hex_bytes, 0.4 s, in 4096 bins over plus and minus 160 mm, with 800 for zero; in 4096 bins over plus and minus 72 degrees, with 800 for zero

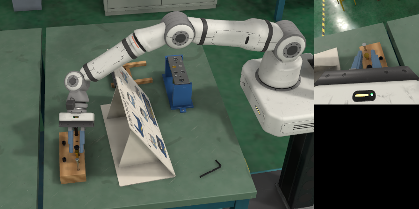R -253 1253 1206, 0 72 -69, -100 0 0, 22. Base. Camera 2195, 1 66 75, 100 -1 0

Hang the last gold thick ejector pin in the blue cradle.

7FE805805800800800FEE800800800
